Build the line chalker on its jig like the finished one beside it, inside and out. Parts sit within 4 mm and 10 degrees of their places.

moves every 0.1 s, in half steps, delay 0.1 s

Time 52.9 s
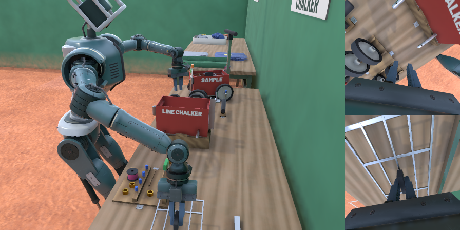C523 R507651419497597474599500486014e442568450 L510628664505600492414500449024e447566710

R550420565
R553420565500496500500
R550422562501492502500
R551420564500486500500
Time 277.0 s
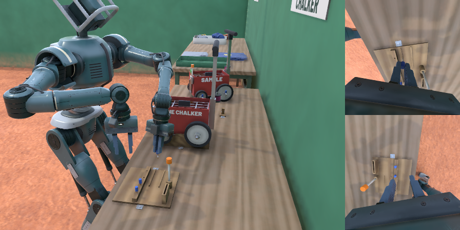C523 R462628481501600492401500484038e387573461 L491650522491598483586499449011e490572599

B497513546
B499508529
hold
hold
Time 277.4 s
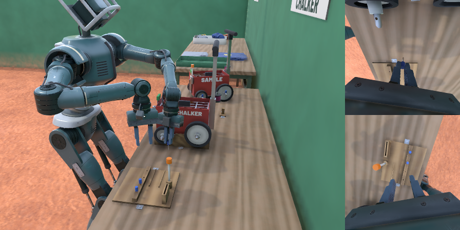C523 R476628495502600492404500473038e407573467 L500650539493598481592499460011e490572618

hold
hold
hold
hold
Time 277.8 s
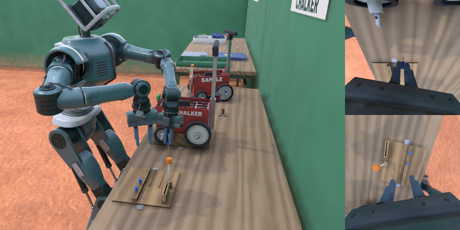C523 R475628494502600492404500473038e407573467 L499650538493598482591499460011e490572618

hold
L499490508
L501476520500498500500
L503456537
L503440553500496500500
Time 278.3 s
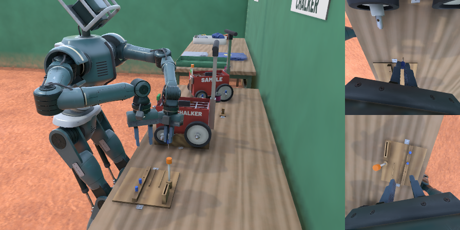C523 R475628494502600492404500473038e407573467 L499648540493598481592499460011e491570620

L503426563
L503420568500496503500
L504414573500496503500
L504414576501496502500
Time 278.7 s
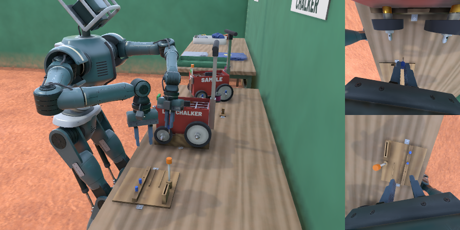C523 R475628494502600492404500473038e407573467 L500634552493598481593499463011e496559634

L502414574500496500500
L502414574500494500500
L504418576
L503424578501496502500
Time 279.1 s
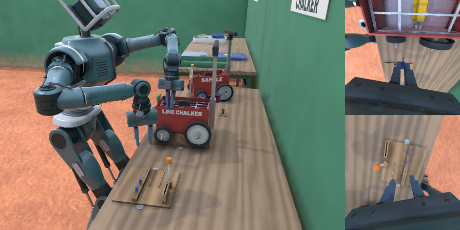C523 R475628494502600492404500473038e407573467 L500616567494598480594499466011e496548652

L504440586501496502500
L503458594500494503500
L504478601
L506490610500496500500
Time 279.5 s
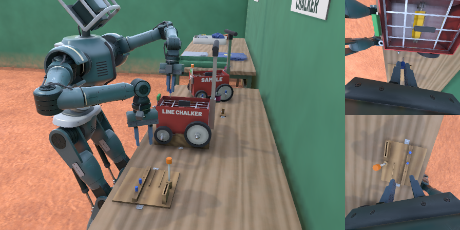C523 R475628494502600492404500473038e407573467 L501603585494598479595500469011e493542670

L506498613500496500500
L506500613500494500500e453512600
L506500613500494500500
L505500611
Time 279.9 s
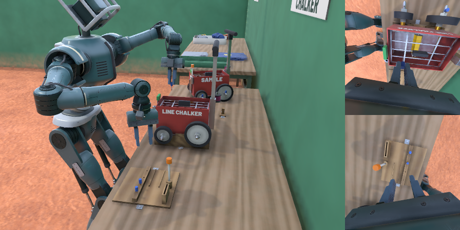C523 R475628494502600492404500473038e407573467 L502601611495597478596499473011e482545697

L506504610501496502500
L505508605501494502500
L505524590500494500500
L503544568500496500500
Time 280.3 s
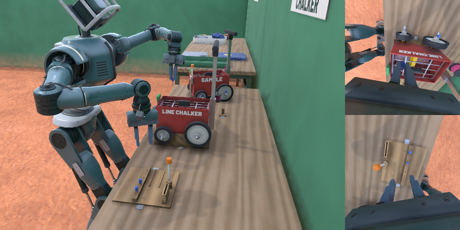C523 R475628494502600492404500473038e407573467 L503602630495597478597500476011e472551710

L504572541500496500500
L504590520500494500500
L502604506500494500500e503524500
L501608502500494500500e509520495
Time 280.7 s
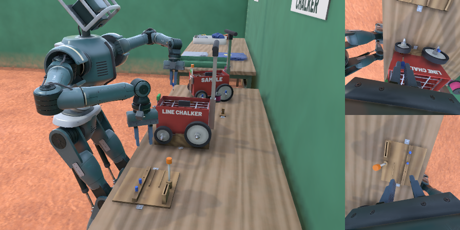C523 R475628494502600492404500473038e407573467 L503618641495597477598500480011e466559716

L500604500e514520491
L500590500500496500500e515520490
L500568500e512516493
L502548499499498498500e507512496
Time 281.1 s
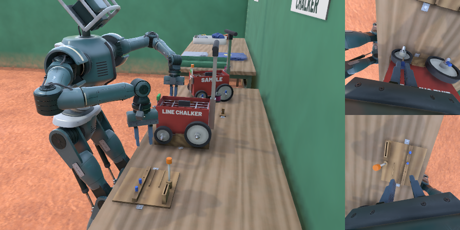C523 R475628494502600492404500473038e407573467 L503637641495597477598500482011e469562715

L503528500e505504496
L500514500e503500497
L500506500e502500499
Le500502500
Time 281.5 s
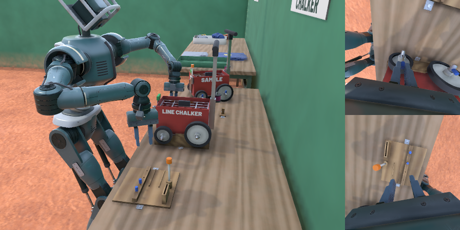C523 R475628494502600492404500473038e407573467 L503644641496597477599500483011e470564714

hold
hold
hold
hold
L499502498
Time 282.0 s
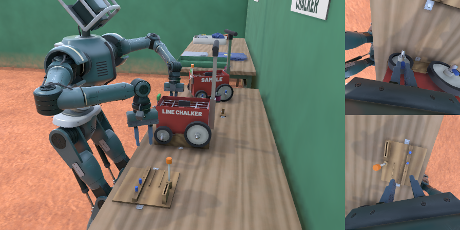C523 R475628494502600492404500473038e407573467 L503644641496597477599500483011e470564714

L499506498498500501500
L497510497
L497512497498500501500
L499512498
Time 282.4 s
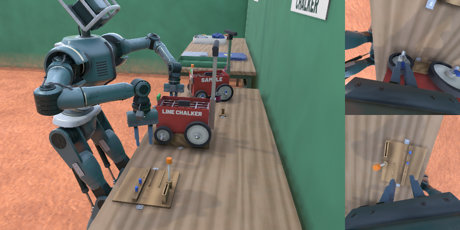C523 R475628494502600492404500473038e407573467 L503646640496597476599500483011e470564714

L500512500
L500512500
L500512500
L500512500
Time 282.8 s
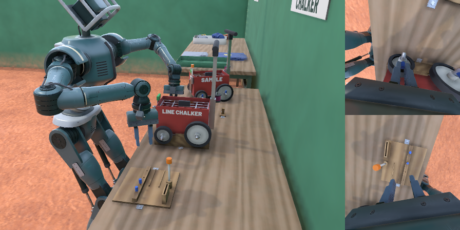C523 R475628494502600492404500473038e407573467 L503648640495597476599500483011e471565713

L500512500
L500512500
L500512500
L500512500
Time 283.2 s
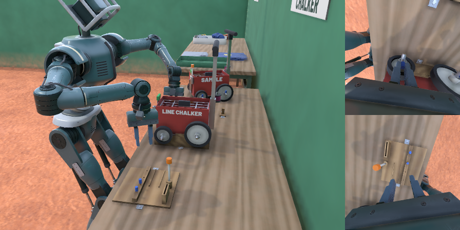C523 R475628494502600492404500473038e407573467 L503651640495597476599500483011e471566713

L500512500
L500510500
L500508500
L500506500
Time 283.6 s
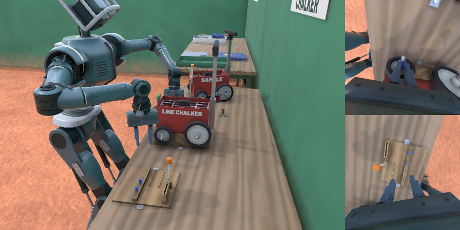C523 R475628494502600492404500473038e407573467 L503653640496597476599500483011e472567712

L500506500
hold
hold
L500502500500500500515
hold
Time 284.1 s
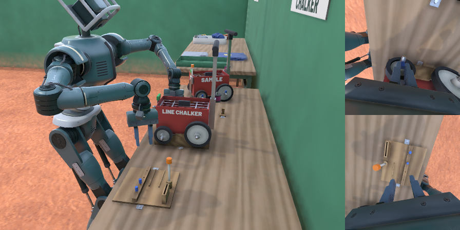C523 R475628494502600492404500473038e407573467 L503653640496597476599500483011e472567712

hold
hold
hold
hold
R499510498503494500488 L500496500
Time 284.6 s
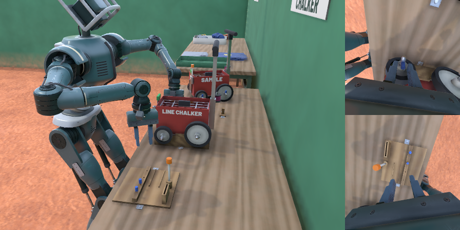C523 R475628494502600492404500473038e407573467 L503654640496597476599500483026e472567712

R496524495507484502500 L500488500
R492544491512472505500 L500474500
R491562486515462508500 L501460502500502500500
R489578483517452511500 L506448510504508499500
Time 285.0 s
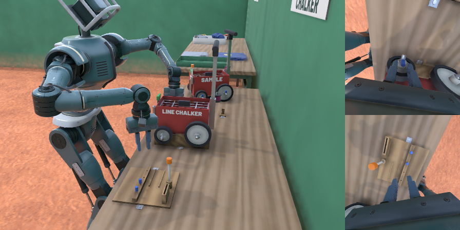C523 R474634493500600499408500460026e405574467 L503650640496597476599500483026e472566713

R486584483520446514500 L514440520509516498500
R487578485519450513500 L523438533515526496500
R488570486515458511500 L533440545519538492500
R491554489509470508500 L541444557525546489500e502474496
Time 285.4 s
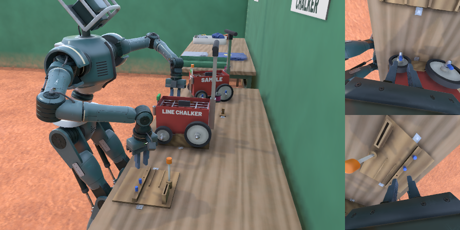C523 R472651490489599511428499431026e406579467 L506638645495599484595500469026e469563714

R495536494505482506500 L545448559525550487500e500474497
R497520497 L545452556522548486500
R497512500500498500500 L537460547519542489500
L528470536515530490500
